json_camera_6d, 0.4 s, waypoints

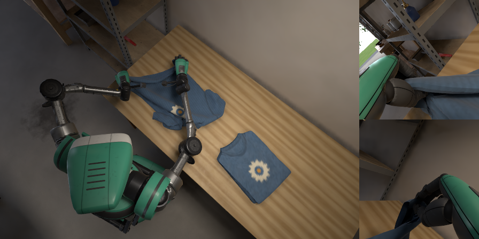R -17 -355 1295, -15 -48 87, 8 -88 -47, 0, tips 17 48 121, 21 62 127, 4 56 126, -12 49 122, -28 52 109. L -317 -248 1298, -9 -4 99, 29 95 7, 0, tips 17 -40 125, 22 -52 126, 4 -47 125, -12 -47 122, -28 -49 109. Base. Camera 2077, 0 -31 -95
{"right": {"position": [-0.017, -0.355, 1.295], "rotation": [-0.985, -0.002, -0.171, 0.083, -0.878, -0.471], "gripper": 0.000, "thumb": [0.017, 0.048, 0.121], "index": [0.021, 0.062, 0.127], "middle": [0.004, 0.056, 0.126], "ring": [-0.012, 0.049, 0.122], "little": [-0.028, 0.052, 0.109]}, "left": {"position": [-0.317, -0.248, 1.298], "rotation": [0.952, -0.296, 0.078, 0.291, 0.954, 0.068], "gripper": 0.000, "thumb": [0.017, -0.040, 0.125], "index": [0.022, -0.052, 0.126], "middle": [0.004, -0.047, 0.125], "ring": [-0.012, -0.047, 0.122], "little": [-0.028, -0.049, 0.109]}, "base": [0.000, 0.000, 0.000]}

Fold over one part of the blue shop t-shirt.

{"right": {"position": [-0.049, -0.362, 1.340], "rotation": [-0.985, 0.026, -0.169, 0.057, -0.881, -0.470], "gripper": 0.000, "thumb": [0.022, 0.080, 0.099], "index": [0.020, 0.030, 0.112], "middle": [0.005, 0.043, 0.118], "ring": [-0.012, 0.049, 0.122], "little": [-0.027, 0.052, 0.109]}, "left": {"position": [-0.354, -0.266, 1.353], "rotation": [0.921, -0.372, 0.112, 0.374, 0.927, 0.004], "gripper": 0.000, "thumb": [0.022, -0.086, 0.096], "index": [0.018, -0.023, 0.111], "middle": [0.005, -0.036, 0.118], "ring": [-0.012, -0.047, 0.122], "little": [-0.028, -0.049, 0.109]}, "base": [0.000, 0.000, 0.000]}
